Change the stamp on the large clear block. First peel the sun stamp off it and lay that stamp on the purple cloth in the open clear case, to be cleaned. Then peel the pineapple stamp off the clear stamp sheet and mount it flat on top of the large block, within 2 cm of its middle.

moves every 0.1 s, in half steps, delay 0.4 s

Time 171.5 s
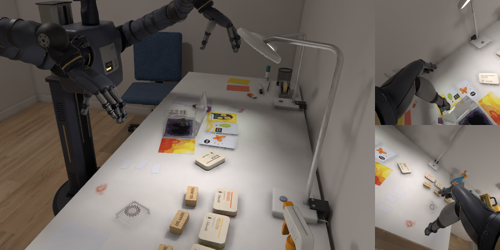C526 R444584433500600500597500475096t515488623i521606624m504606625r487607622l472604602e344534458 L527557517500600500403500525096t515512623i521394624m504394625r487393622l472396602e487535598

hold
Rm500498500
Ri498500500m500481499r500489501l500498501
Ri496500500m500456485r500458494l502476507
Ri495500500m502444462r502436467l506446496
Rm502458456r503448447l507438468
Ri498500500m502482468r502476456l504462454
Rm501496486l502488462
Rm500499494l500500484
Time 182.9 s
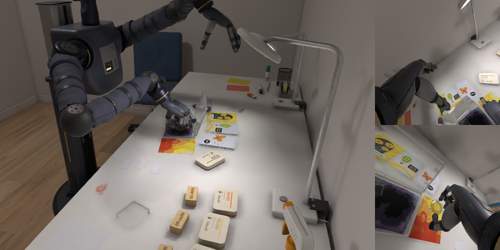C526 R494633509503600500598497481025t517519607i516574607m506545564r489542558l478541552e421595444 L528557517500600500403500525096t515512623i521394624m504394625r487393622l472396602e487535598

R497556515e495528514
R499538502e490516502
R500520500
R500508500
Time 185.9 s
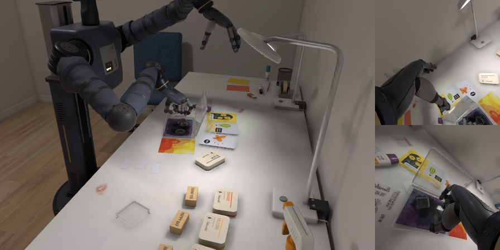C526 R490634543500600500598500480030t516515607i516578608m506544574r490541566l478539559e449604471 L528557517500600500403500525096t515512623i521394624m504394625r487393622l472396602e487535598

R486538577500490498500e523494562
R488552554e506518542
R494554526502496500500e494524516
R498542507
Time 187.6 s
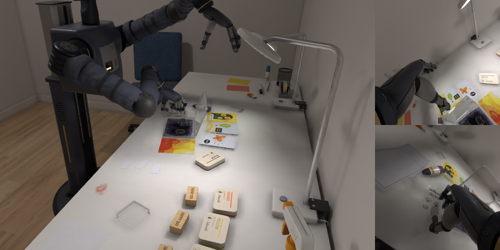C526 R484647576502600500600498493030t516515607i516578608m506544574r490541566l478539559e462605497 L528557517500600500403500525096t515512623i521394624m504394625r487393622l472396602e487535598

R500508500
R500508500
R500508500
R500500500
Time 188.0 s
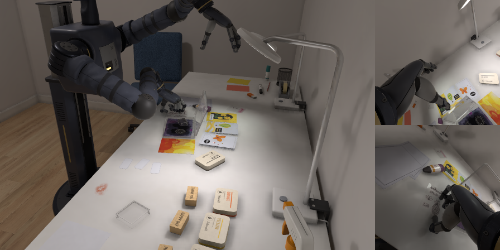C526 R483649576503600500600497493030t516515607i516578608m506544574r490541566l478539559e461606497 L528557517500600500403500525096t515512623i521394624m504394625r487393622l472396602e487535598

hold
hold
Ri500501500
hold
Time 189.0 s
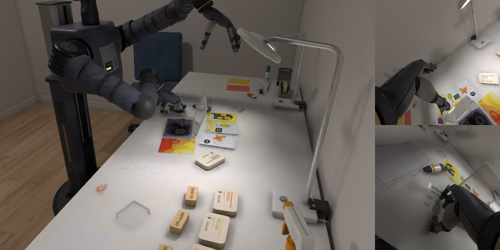C526 R483650576503600500600497493030t515516607i516579608m506544574r490541566l478539559e461607497 L527557517500600500403500525096t515512623i521394624m504394625r487393622l472396602e487535598

Rt501505500i500495500
Rt501505499
hold
R498504500t500500499i500499500
Rt500502499i500497499m500500499r500500499l501500499
R498506500t500503499i500496499m500500497r500500497l501500497
hold
R500506500m500500497r500500497
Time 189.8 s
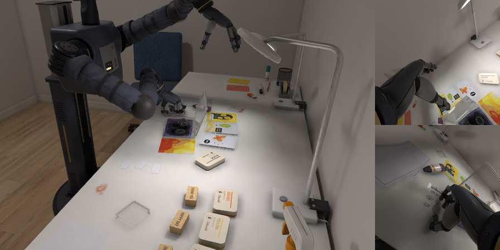C526 R483650576504600500600496493026t516518606i516576608m506544574r490541566l478539559e461607497 L527557517500600500403500525096t515512623i521394624m504394625r487393622l472396602e487535598

Rm500500497r500500497l501500498
Rm500500497l501501498
R500508500m500500497r500500497l500501498
hold
Rt500503500m500500497r500501498l500501498
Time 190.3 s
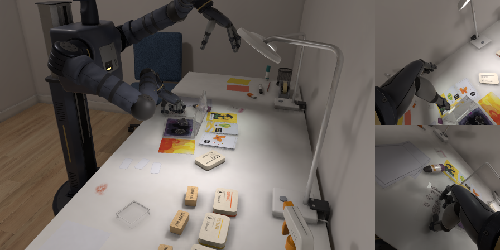C526 R483650576504600500600496493026t516519606i516576607m506544571r490540562l479539556e461607497 L527557517500600500403500525096t515512623i521394624m504394625r487393622l472396602e487535598

hold
hold
Rm500501499r499501499l500501499
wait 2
R500506500500500508500
R500504500501500514500
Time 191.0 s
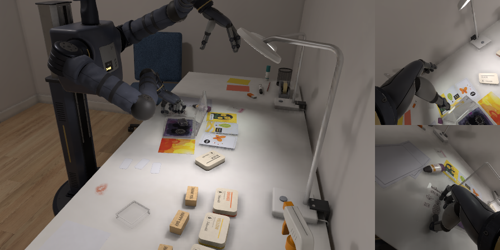C526 R483650576504600500600496493026t516519606i516576607m506544565r490542558l479541552e461607497 L527557517500600500403500525096t515512623i521394624m504394625r487393622l472396602e487535598

R500502500502498516500
R500502500502498516500
R500502500499500515500
R500502500499500515500
R500498500
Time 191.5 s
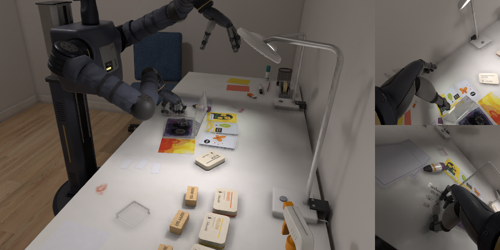C526 R483650576499600500600501493027t516518607i516576607m506545565r490542558l478542552e461607497 L527557517500600500403500525096t515512623i521394624m504394625r487393622l472396602e487535598

R500492500
R500484500
R498476500500500502500t501504499i501496499
R498474500
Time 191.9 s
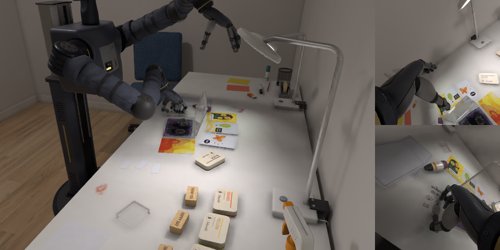C526 R483649576489599501599511493027t516518607i516576607m506545565r490542558l478542552e461607497 L527557517500600500403500525096t515512623i521394624m504394625r487393622l472396602e487535598

R500478500
R500486500
hold
hold
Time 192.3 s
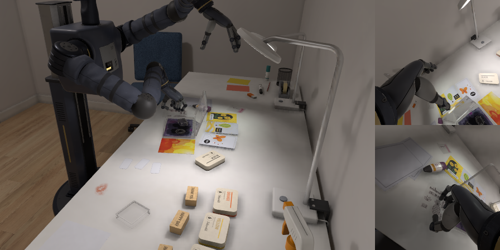C526 R483645576487599501599513493027t516518607i516576607m506545565r490542558l478542552e461606497 L528557517500600500403500525096t515512623i521394624m504394625r487393622l472396602e487535598

hold
R501472485e509472486
R500448465500502500500e516438465
R498450431500506498500e506420433
R495470404498508499500e484442409
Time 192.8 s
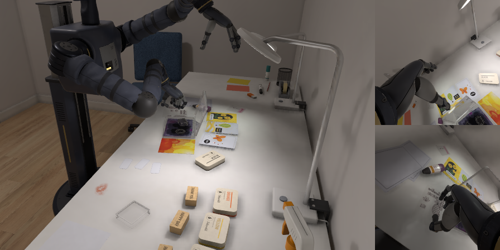C526 R483643576487599501599513493027t516518607i517576608m506545565r490542558l478542552e462604497 L528557517500600500403500525096t515512623i521394624m504394625r487393622l472396602e487535598

R496484390498510499500e462472400
R496494388500512498500e447486398
R496496390500512498500
R496498390498512499500
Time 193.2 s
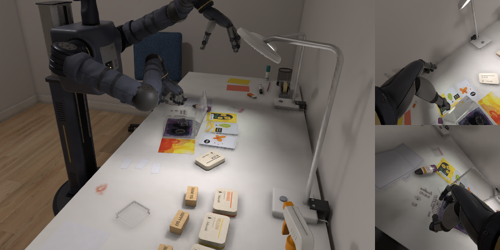C526 R483635568488599501599512491027t516518607i517576608m506545565r490542558l478542552e464594489 L528557517500600500403500525096t515512623i521394624m504394625r487393622l472396602e487535598

R496498390498512499500
R496498390499512496500
R496500390497512497500e410478425
R492500389498514499500e402484433
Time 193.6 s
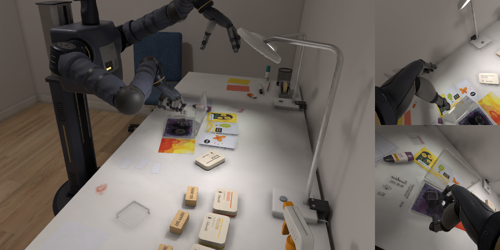C526 R482633544490599502598510483027t516518607i517576608m506545565r490542558l478542552e453589467 L528557517500600500403500525096t515512623i521394624m504394625r487393622l472396602e487535598

R490500389498514499500
R488500390499512496500
R486500390499512496500
R484500391497512497500
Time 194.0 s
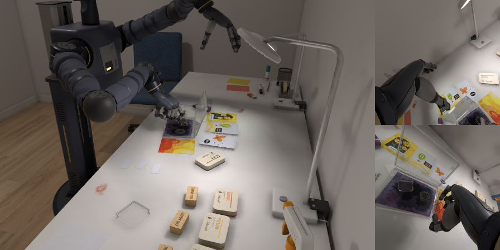C526 R481632523492600502597508475027t516518607i517576608m506545565r490542558l478542552e434586449 L528557517500600500403500525096t515512623i521394624m504394625r487393622l472396602e487535598

R482500391498512499500
R482500391500512498500
R482500391499512496500
R484502391497514497500
